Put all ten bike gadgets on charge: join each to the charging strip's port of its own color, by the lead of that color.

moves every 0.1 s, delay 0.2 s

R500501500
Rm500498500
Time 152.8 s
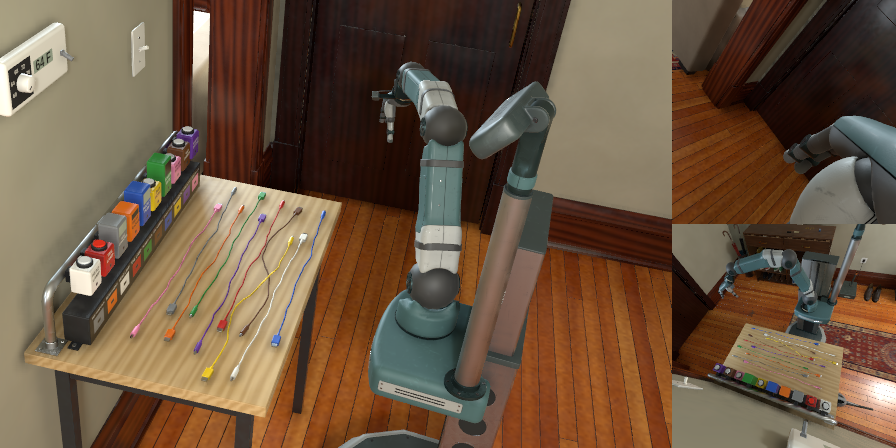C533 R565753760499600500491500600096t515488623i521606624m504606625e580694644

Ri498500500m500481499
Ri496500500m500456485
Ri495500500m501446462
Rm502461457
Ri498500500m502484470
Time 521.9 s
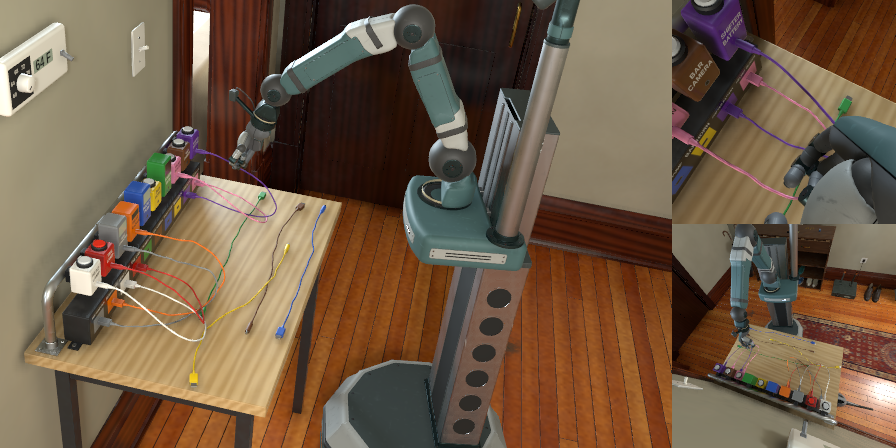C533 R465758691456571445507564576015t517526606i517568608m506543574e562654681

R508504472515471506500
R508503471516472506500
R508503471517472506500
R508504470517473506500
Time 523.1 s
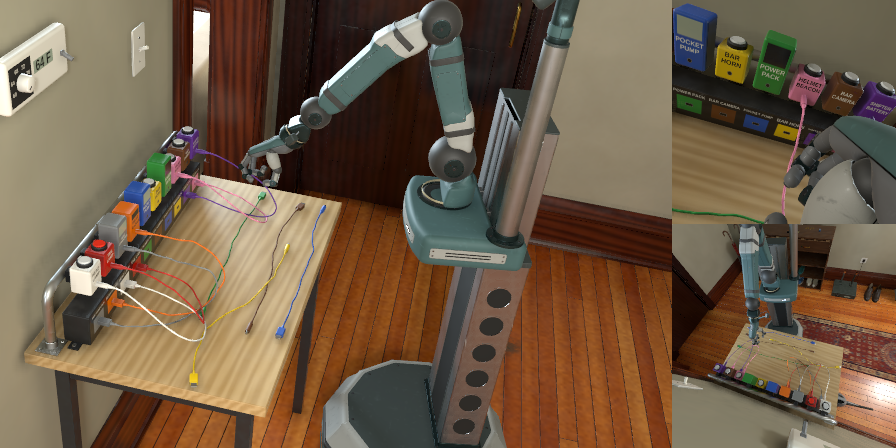C533 R481762680492594468410507544015t517526606i517568608m506543574e575649678

R499501477
hold
R499501478501501500500
R499501479
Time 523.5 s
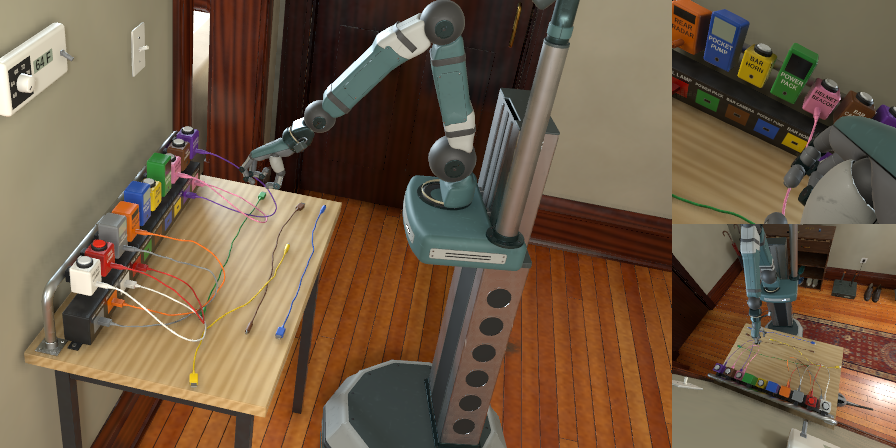C533 R482762679492596475406501534015t517526606i517568608m506543574e576649678

B498500497
B492500490
B483500480
B473501469
R500500480 B464501458
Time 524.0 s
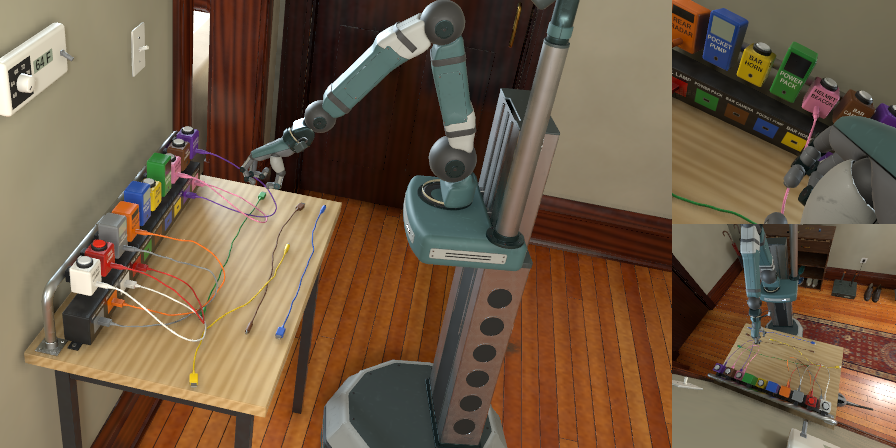C533 R483762680492596475406501534015t517526606i517568608m506543574e577649678

B456502449
R498500480 B448503440
B442504432
B437504428
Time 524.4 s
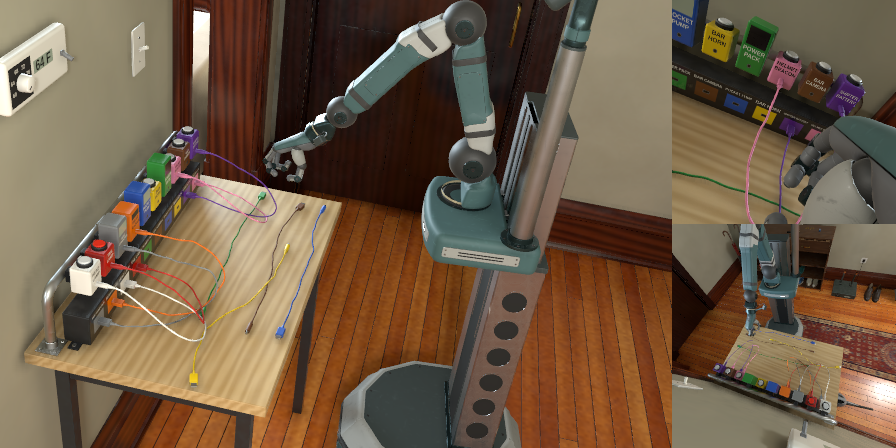C533 R498762694489596476411501545015t517526606i517568608m506543574e591649682

B433505424
R493501481 B430505419
B428506416
B427506417
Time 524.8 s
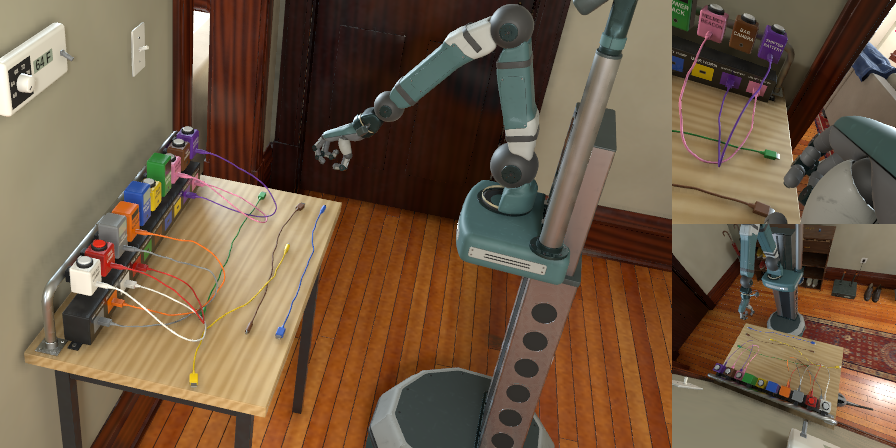C533 R529762715484596479422501562015t517526606i517568608m506543574e618649684

B428506418
B431505422
R487501483501501499500 B434505424
B438505427
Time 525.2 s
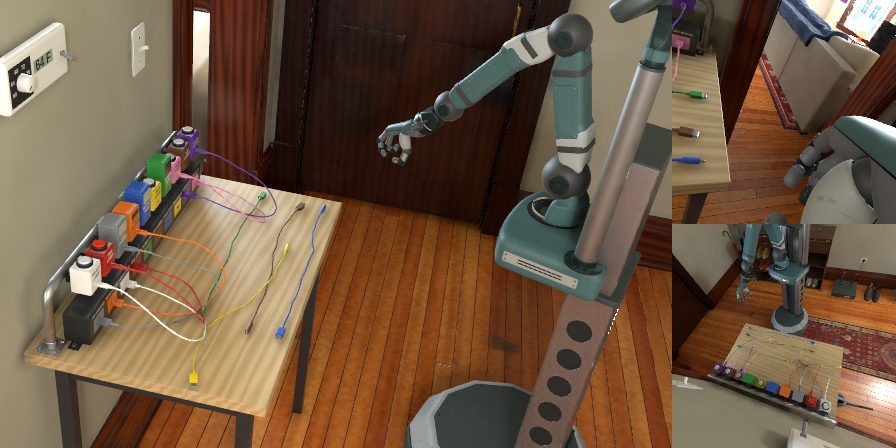C533 R570762731480596483439501579015t517526606i517568608m506543574e648649679

B444504435
B451503446
B458502454
R484502487 B467502463
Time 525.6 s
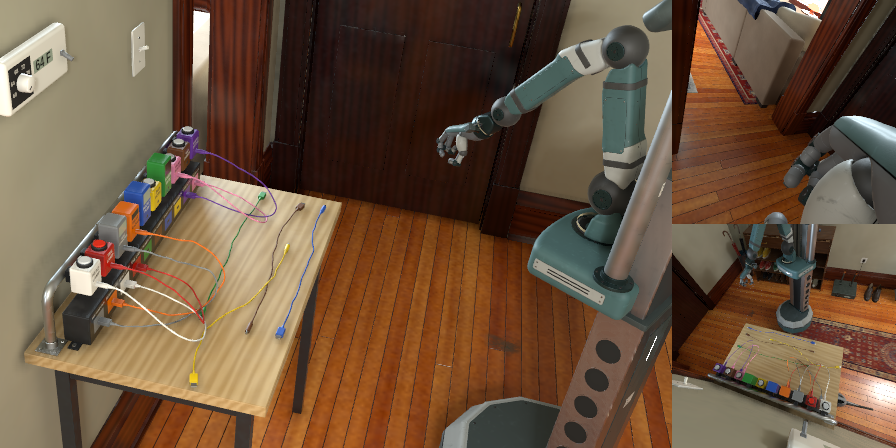C533 R609762736476596488457501590015t517526606i517568608m506543574e674649669

B476501472
R482502488 B485501483
R481501488
B503501497
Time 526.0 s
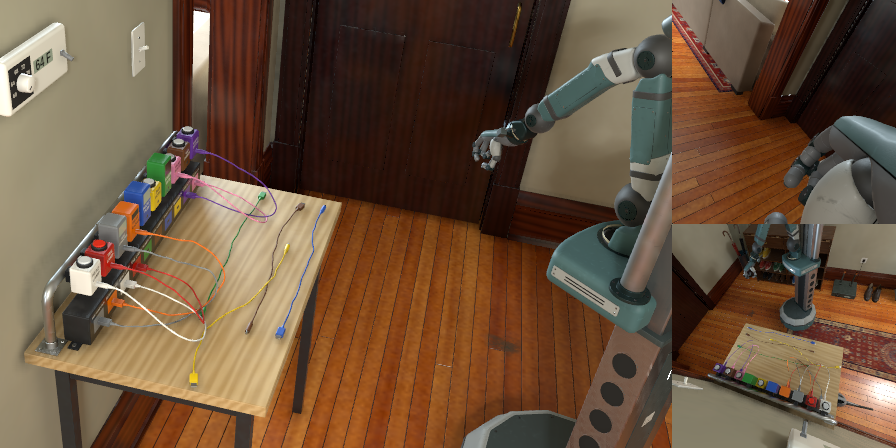C533 R629762735475596491468501595015t517526606i517568608m506543574e687649661

B511501497
B518501495
B524501493
B530500493
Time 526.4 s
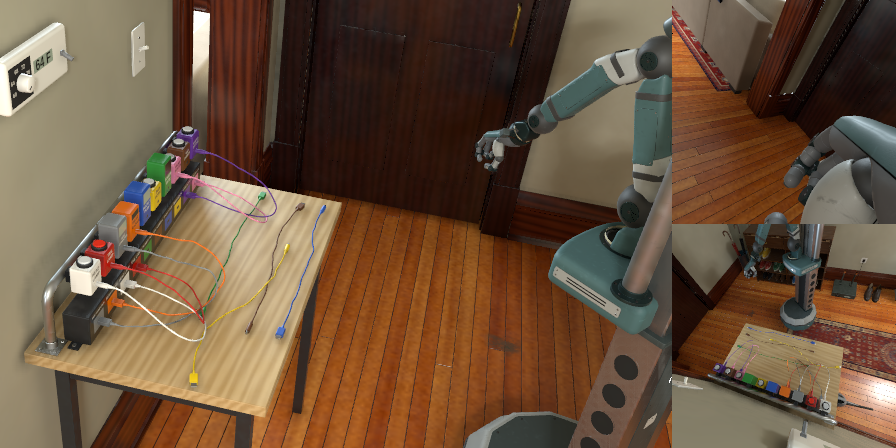C533 R630762735475596490468501595015t517526606i517568608m506543574e687649661

B536500492
B543500492
B548500493
B553500493
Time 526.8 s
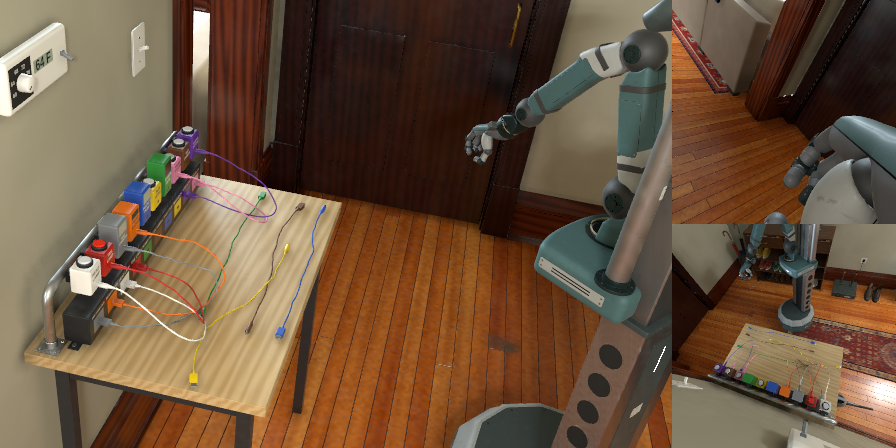C533 R624762743475596491468501595015t517526606i517568608m506543574e680649670

B558500493
B563499492
B567499492
B572499493
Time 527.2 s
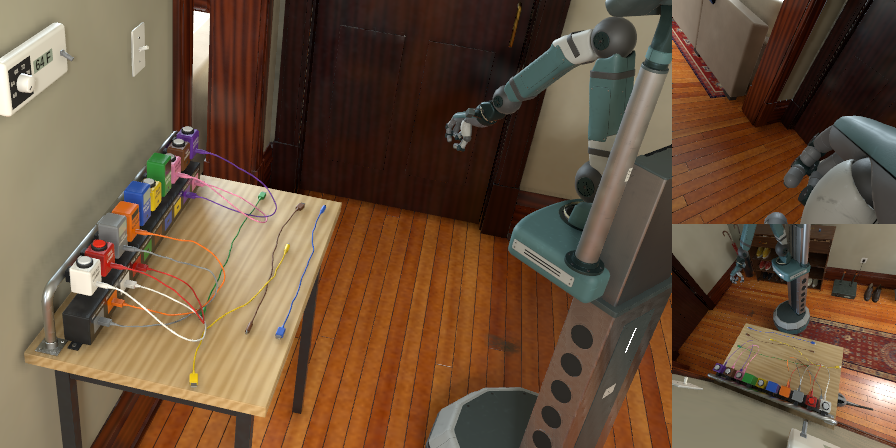C533 R612762759475596491469501595015t517526606i517568608m506543574e667649687

B574499495
B574499494
B575499494
B577499495
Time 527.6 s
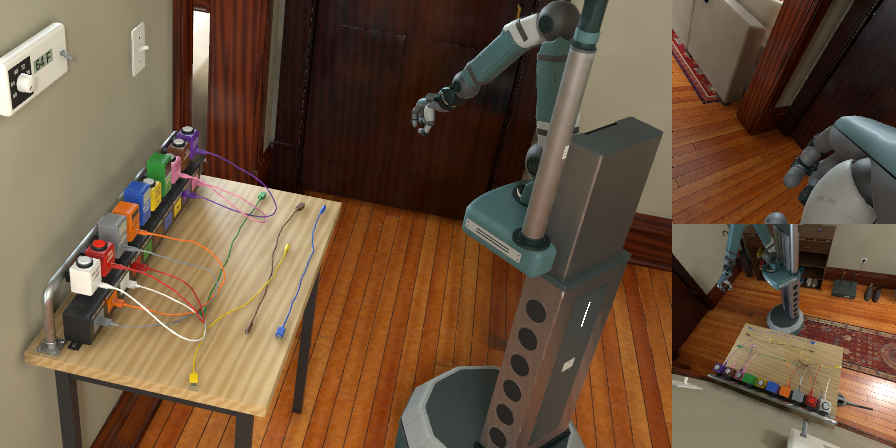C533 R589763779477597492471501596015t517526606i517568608m506543574e651648708

B577499496
B577499496
B576499497
B575499498
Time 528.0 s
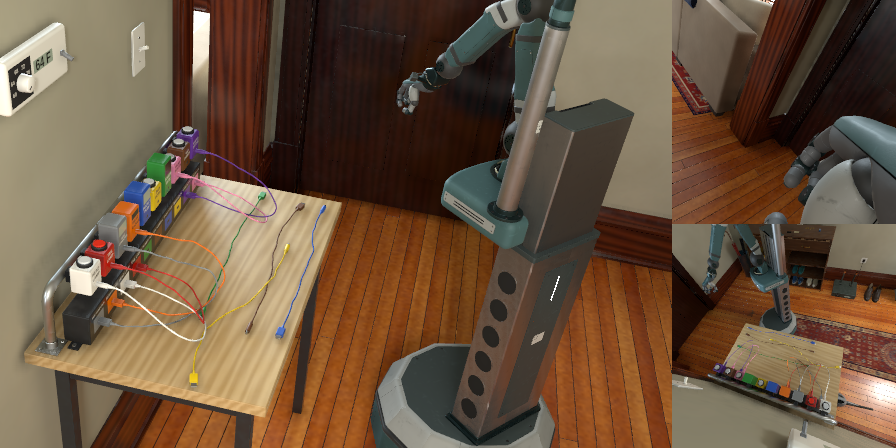C533 R577761811474596492472501596015t517526606i517568608m506543574e631649735

B573499498
B569499498
B565499498
B561499498
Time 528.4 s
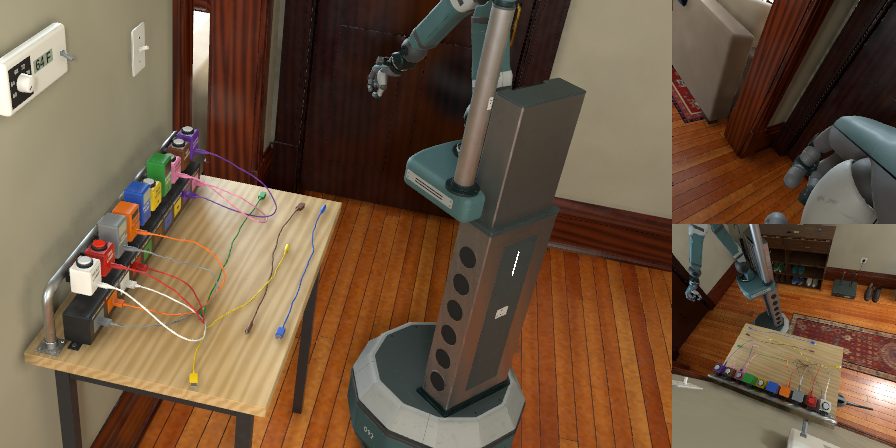C533 R555763837476597492474501596015t517526606i517568608m506543574e613649760

B558499498
B554499499
B548500499
B541500499
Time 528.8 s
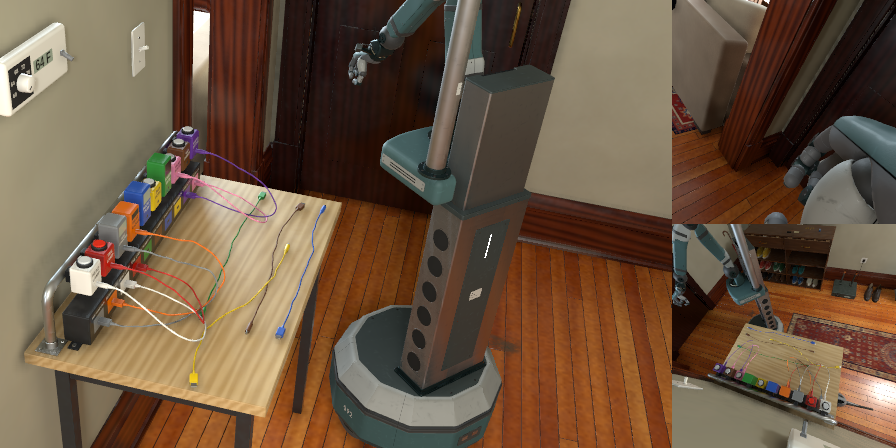C533 R540763857476597493475501597015t517526606i517568608m506543574e598649782

B535500499
B529500499
B523500499
B516500499
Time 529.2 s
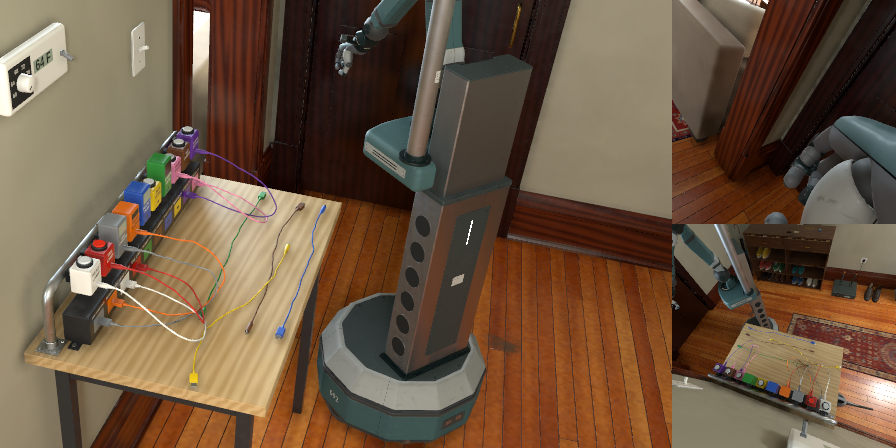C533 R531763872476597493476501597015t517526606i517568608m506543574e588649797

B509500499
B503500501
B500500506
B499500515
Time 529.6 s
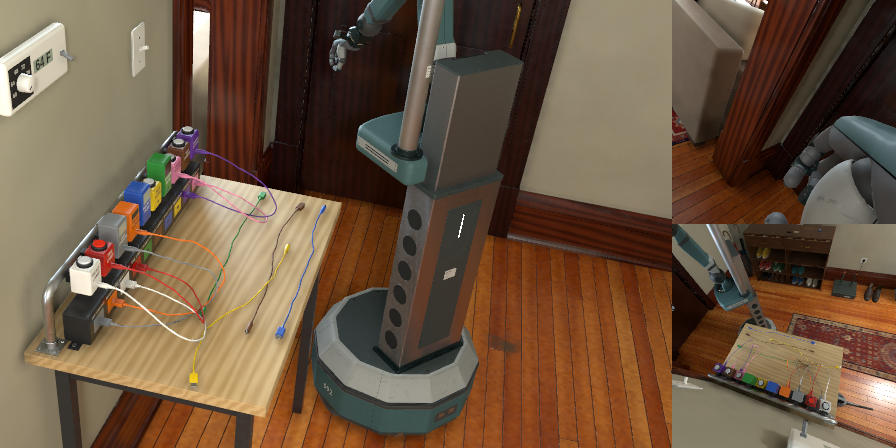C533 R527762878476597493476501597015t517526606i517568608m506543574e584649803

B500500526
B500500536
R499500500 B500500544
B500500551
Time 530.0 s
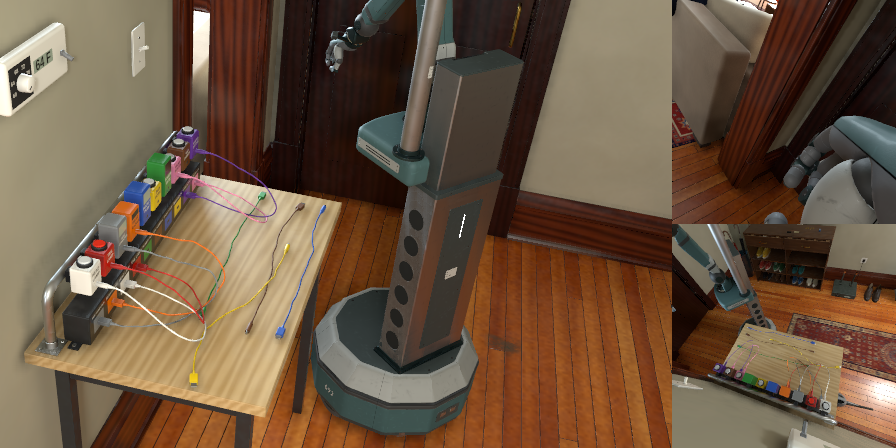C533 R523762874476597492472501596015t517526606i517568608m506543574e583649802

R500500499 B500500559
B500500566
R500500499 B500500572
B500500577
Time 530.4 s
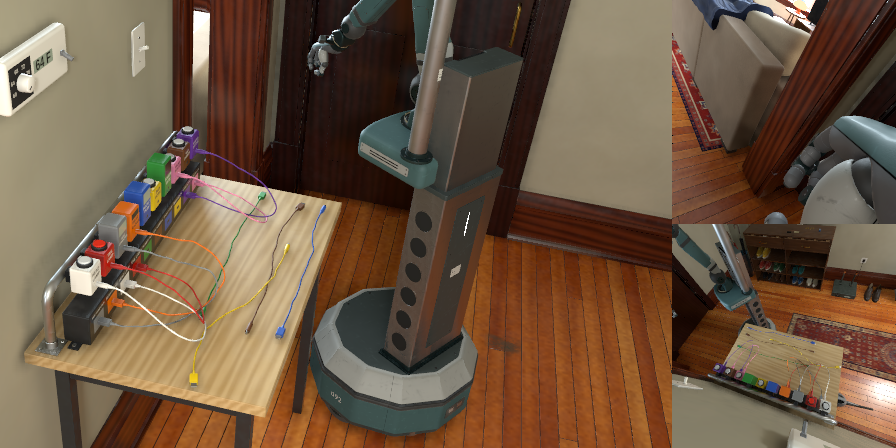C533 R509762862477597489458501591015t517526606i517568608m506543574e579649798

B500500581
B500500584
B500500586
B500500587
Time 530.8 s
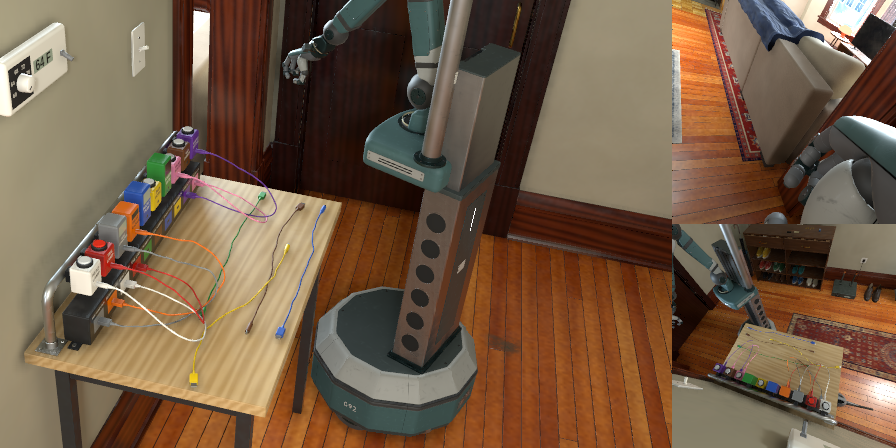C533 R492762839480597484440501580015t517526606i517568608m506543574e574649792

B500500586
B500500585
B500500584
B500500580
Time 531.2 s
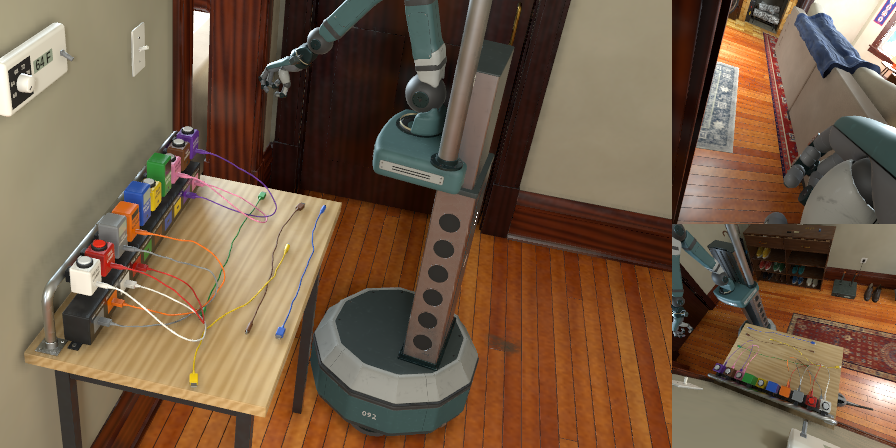C533 R479762810485597480422501563015t517526606i517568608m506543574e570649784

B500500576
B500500571
B500500565
B500500558
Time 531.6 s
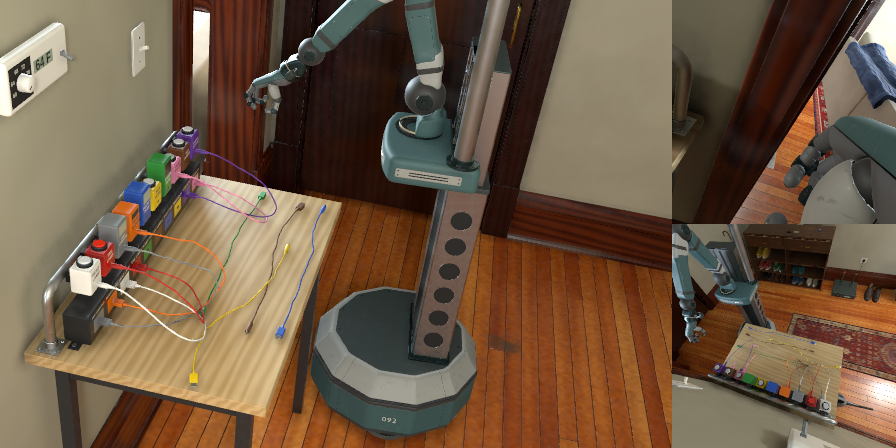C533 R474762780490597477410501543015t517526606i517568608m506543574e568649776

B500500550
B500500542
B500500534
R500500500 B500500525
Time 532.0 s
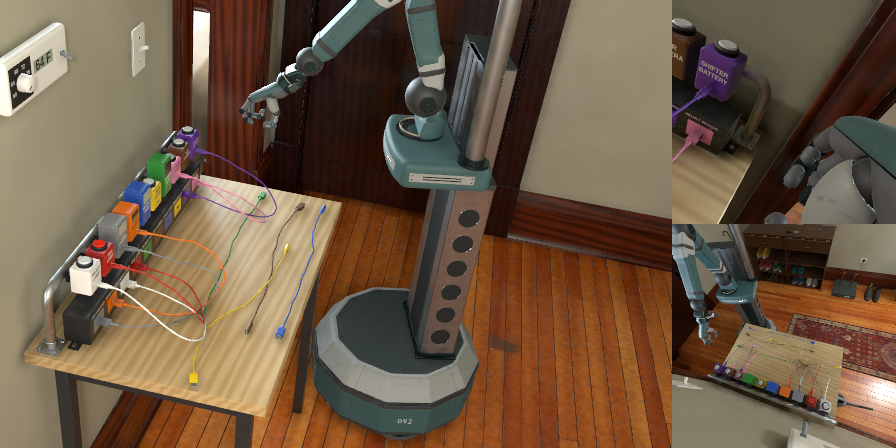C533 R475762758494597475404501527015t517526606i517568608m506543574e568649770

R500500501 B500500515
hold
R499500501
hold
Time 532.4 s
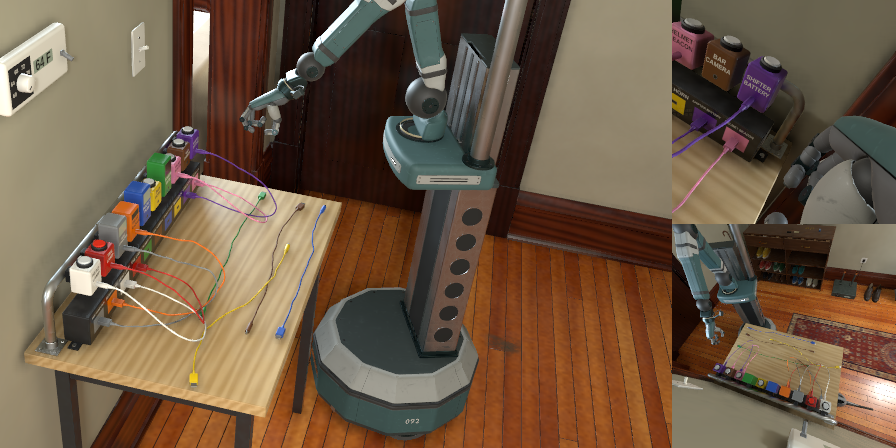C533 R477762748496597475402501520015t517526606i517568608m506543574e568649767

hold
hold
R503507498500499500500
R506516495501498500500
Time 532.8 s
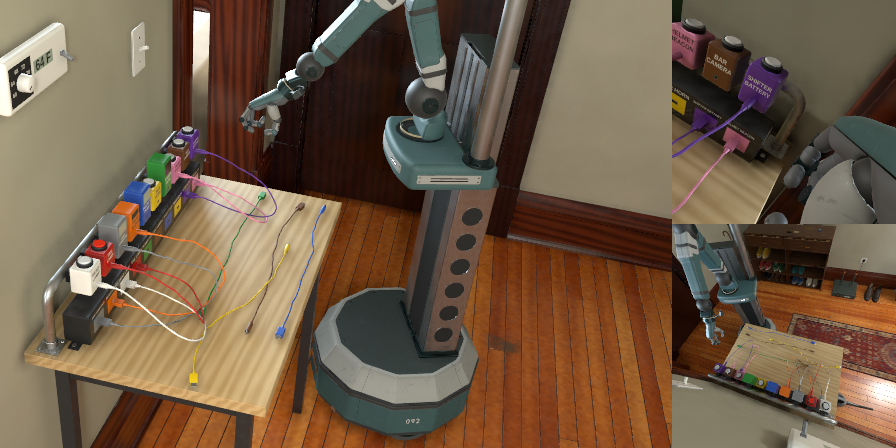C533 R476762748496597475402501520015t517526606i517568608m506543574e568649767

R512530490502495500500
R517542487502493500500
R520549485502493500500
R519547484502493500500
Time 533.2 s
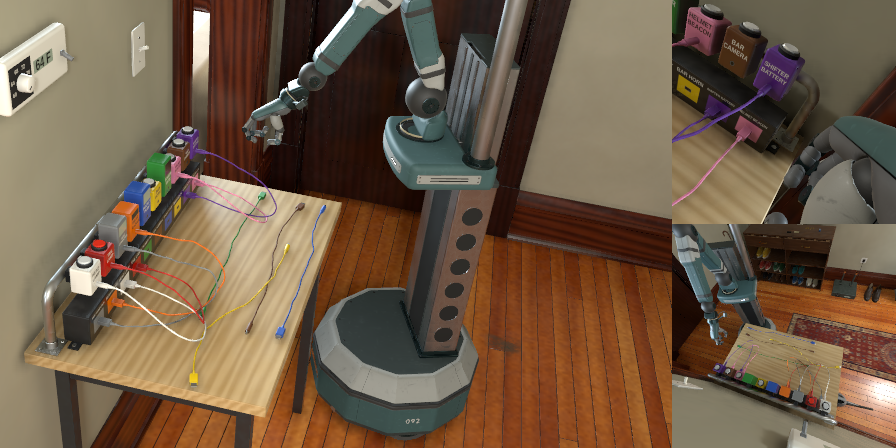C533 R480771746497597476401500515015t517526606i517568608m506543574e564650766

R515536487502494500500
R510523492501496500500
R505511496
hold
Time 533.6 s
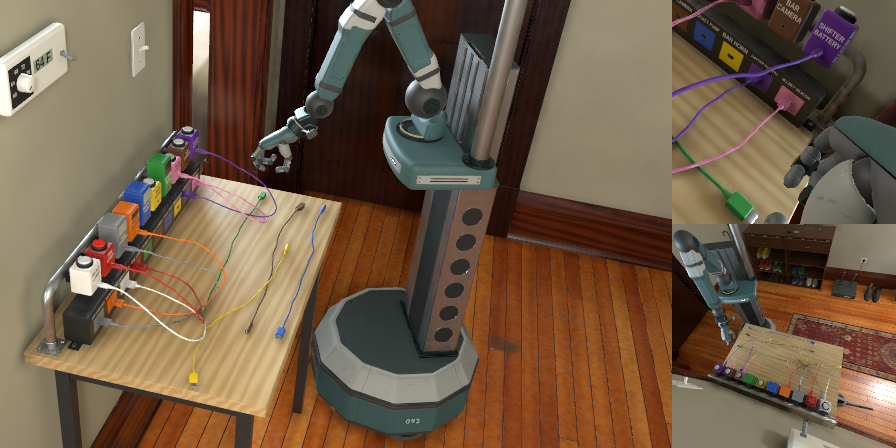C533 R487788741499598479400500505015t517526606i517568608m506543574e551656762

R500500499
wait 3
R500499501
R500499503501500500500
R501499504
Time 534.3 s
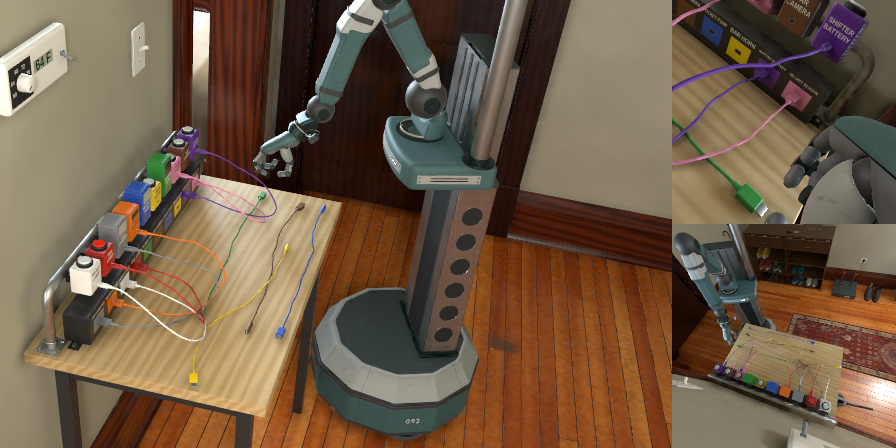C533 R488790740499598479400500505015t517526606i517568608m506543574e548657761

R501499504
hold
hold
hold
